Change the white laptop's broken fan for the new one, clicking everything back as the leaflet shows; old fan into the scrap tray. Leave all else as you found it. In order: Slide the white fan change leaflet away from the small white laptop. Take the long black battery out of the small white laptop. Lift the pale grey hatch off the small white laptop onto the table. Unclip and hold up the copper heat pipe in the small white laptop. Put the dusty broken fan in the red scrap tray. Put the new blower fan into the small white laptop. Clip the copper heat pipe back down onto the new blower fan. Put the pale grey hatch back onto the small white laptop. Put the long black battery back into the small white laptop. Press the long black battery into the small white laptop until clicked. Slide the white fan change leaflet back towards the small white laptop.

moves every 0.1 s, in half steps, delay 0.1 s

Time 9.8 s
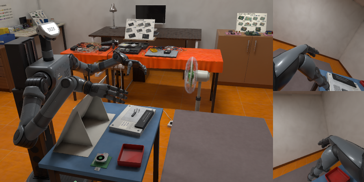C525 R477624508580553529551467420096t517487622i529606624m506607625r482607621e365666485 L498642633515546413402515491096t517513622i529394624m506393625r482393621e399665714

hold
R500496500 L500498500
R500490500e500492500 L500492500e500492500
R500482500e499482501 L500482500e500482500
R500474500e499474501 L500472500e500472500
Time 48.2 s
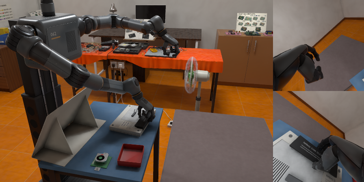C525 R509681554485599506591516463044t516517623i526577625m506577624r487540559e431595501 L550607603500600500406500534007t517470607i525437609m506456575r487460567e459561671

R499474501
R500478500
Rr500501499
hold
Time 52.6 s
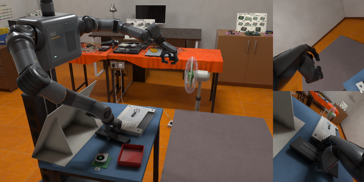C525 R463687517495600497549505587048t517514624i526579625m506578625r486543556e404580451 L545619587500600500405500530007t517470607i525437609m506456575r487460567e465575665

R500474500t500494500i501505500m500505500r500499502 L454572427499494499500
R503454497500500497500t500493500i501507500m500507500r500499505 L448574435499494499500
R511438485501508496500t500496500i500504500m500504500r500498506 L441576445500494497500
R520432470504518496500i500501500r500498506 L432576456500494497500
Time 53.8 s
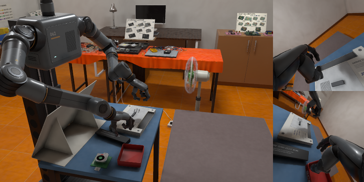C525 R480665495511599507580487559059t517509624i527584625m506585625r487540566e386577443 L501664566505600499402505519007t517470607i525437609m506456575r487460567e449604658

R531484458505524491500 L465570511500498500500e472516498
R522490471504516493500 L487554505
R512496484501508496500 L497530500
hold
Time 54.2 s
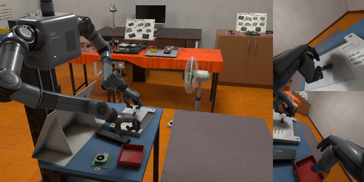C525 R487662486518598509588480542059t517509624i527584625m506585625r487540566e381583444 L493678569505600499402505517007t517470607i525437609m506456575r487460567e443608658

hold
R499500501500500500500
hold
hold
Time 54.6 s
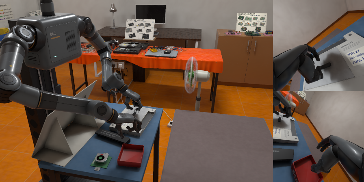C525 R488662485519598509589479541059t517509624i527584625m506585625r487540566e380583445 L493679569505600499402505517007t517470607i525437609m506456575r487460567e442608658

L500506497
L498512493501502501500
L497518494
L499522499
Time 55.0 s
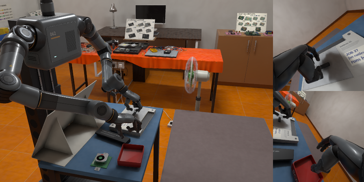C525 R488662485519598509589479541059t517509624i527584625m506585625r487540566e380583445 L492681568505600500402505518007t517470607i525437609m506456575r487460567e442609657

L500522500
L500520500
L500514500
L500510500
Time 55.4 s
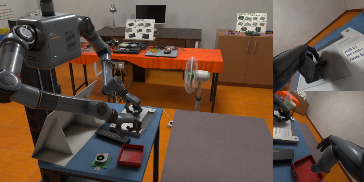C525 R488662485519598509589479541059t517509624i527584625m506585625r487540566e380583445 L492686568504600500402504518007t517470607i525437609m506456575r487460567e442611655

L500506500
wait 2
Lt500498500i500502500
Lt500496500i500505500
hold
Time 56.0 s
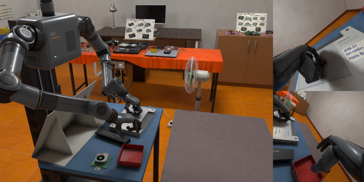C525 R488662485519598509589479541059t517509624i527584625m506585625r487540566e380583445 L492687568505600500402505518007t517470607i525437609m506456575r487460567e441611655

Lt500497500i500505500
Lt500502500i500505500
Li500501500
Lt501494497i500506496m500500498r500500499
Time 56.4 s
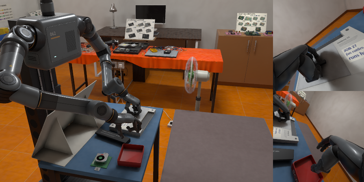C525 R488662485519598509589479541059t517509624i527584625m506585625r487540566e380583445 L492687568505600500402505518002t517468608i525443609m506456575r487460567e441611655

Lt502485493i499513491m500500497r500500497
Lt502484493i499514491m500500497
L499494501m500500497r500500497
L499488501t502485493i499514491m500500497r500500497
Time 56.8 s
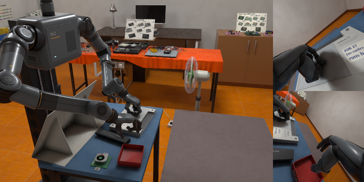C525 R488662485519598509589479541059t517509624i527584625m506585625r487540566e380583445 L492687568505600500402505518000t517466607i525444608m506456572r487460564e441611655

L500484500t503484492i499516490m500500497r500500497
L500484500m500500497r500500497
L500480500t503483492i498517489m500500497r500500497
L499476499t504482491i499518488m500500497
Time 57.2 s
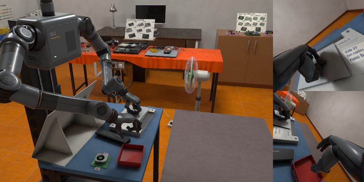C525 R488662485519598509589479541059t517509624i527584625m506585625r487540566e380583445 L492684568505600500402505518000t517466607i525444609m506456568r487460561e442610656

L499474499m500500497r500499497
L500476500t504481490i499518487m500500497e509490508
L500486500
Lt504481489i499519486m500499498r500499499
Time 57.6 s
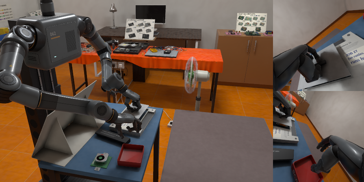C525 R488662485519598509589479541059t517509624i527584625m506585625r487540566e380583445 L492678568505600500402505518000t517466607i525444609m506456565r487459557e443608657

hold
Lt504480489r500499499
L497496503t504479488i499520485
L488484513500502500500r500499500
L474476528500504500500
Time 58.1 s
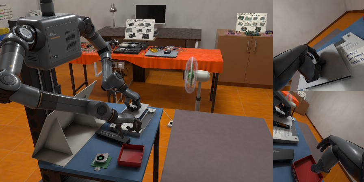C525 R488662485519598509589479541059t517509624i527584625m506585625r487540566e380583445 L492678568504600500402504519000t517466607i525444609m506455563r486458556e442607659

L454486550499508499500
R499498501 L433500566499510499500e464442562
L419508569500512500500e461436559
L413510564501512499500e461438551
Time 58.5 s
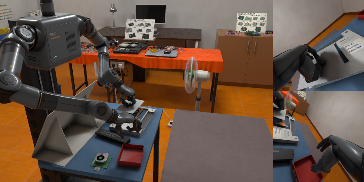C525 R488662486519598509589479541059t517509624i527584625m506585625r487540566e380583445 L480675580505600499403505524000t517466607i525444609m506455563r486457557e435595671

L407510553501512499500
L402510540500512500500
L399514526500512500500
L402522518500512500500e462490508
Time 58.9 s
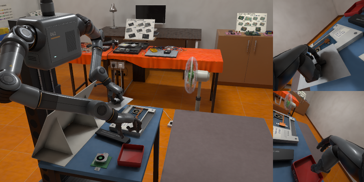C525 R488662486519598509589479541059t517509624i527584625m506585625r487540566e380583445 L463677590506600498405506532000t517466607i525444609m506455563r486457557e428587677

L427546511500508500500e473514497
L456566506500504500500
L482560502
L496544502
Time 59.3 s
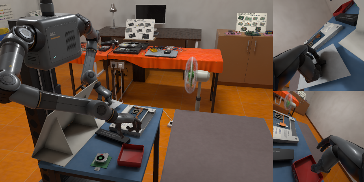C525 R488662486519598509589479541059t517509624i527584625m506585625r487540566e380583444 L446688593507600498408507538000t517466607i525444609m506455563r486457557e420591676

L500528500
L500514500
L500508500
hold
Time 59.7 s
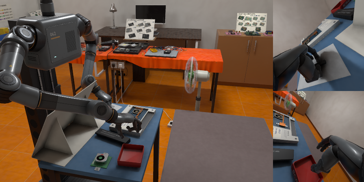C525 R488661486519598509589479541059t517509624i527584625m506585625r487540566e380583445 L446692593507600498408507538000t517466607i525444609m506455563r486457557e420593675

hold
L500504500t503484492i499516489
L500500500t501494498i500506497
L500498500t500501500i500499500
Lt500502500
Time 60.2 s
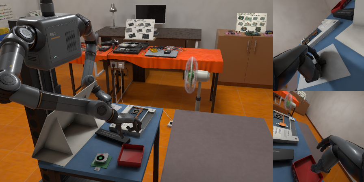C525 R488662486519598509589479541059t517509624i527584625m506585625r487540566e380584445 L446692593506600498408506538000t517466607i525444609m506455563r486457557e420593675

L500498500t500502500i500498500
L500494500t500503500i500498500
L500476500t500506500i501493499m500500502r500501502
L503456500t500511500i501488500m500501506r500501505
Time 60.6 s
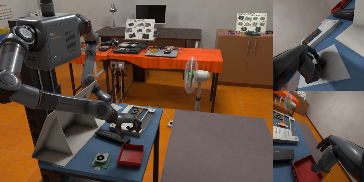C525 R488662486519598509589479541059t517509624i527584625m506585625r487540566e380583445 L446690593506600498408507538006t516470607i525440609m506455563r486457557e420592676

L516438501498500493500t501509500i501489500m500500506r500501505e516462518
L531428502495498487500t501505500m500500506r500501505
L552446502492496479500m500500506r500501505
L571472500491494472500r500501504
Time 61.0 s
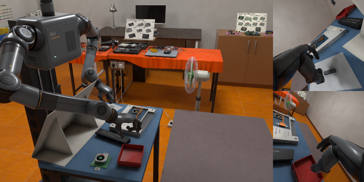C525 R488662485519598509589479541059t517509624i527584625m506585625r487540566e380583445 L451678593513599496408513537019t517479607i526429609m506455570r487459563e422585679

L586484496489492468500m500501503r500501503
L592488490489490471500m500500502
L593492477491490478500m500500501e518540478
L589494460494490486500e522550471
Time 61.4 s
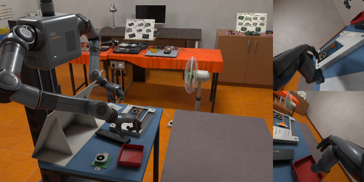C525 R488662486519598509589479541059t517509624i527584625m506585625r487540566e380583445 L470674591534594490411535529019t517479607i526429609m506456575r487460566e424588677

L580496443499490499500e520560461
L568500430502490513500e522568450
L555502417504490523500e532572439
R500500500 L544506412507490528500e541568429
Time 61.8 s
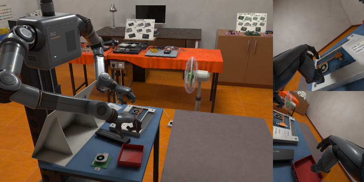C525 R488662486519598509589479541059t517509624i527584625m506585625r487540566e380583445 L487674578532594492408533522019t517479607i526429609m506456575r487460566e429600669

L534512420507492531500
L529518434507494531500
L517526461505498524500
L508526486503500517500
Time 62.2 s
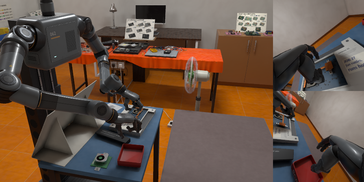C525 R488662485519598509589479541059t517509624i527584625m506585625r487540566e380583445 L493678561511599498402511518019t517479607i526429609m506456575r487460566e438613653

L501516499
L501504501500500503500
hold
hold
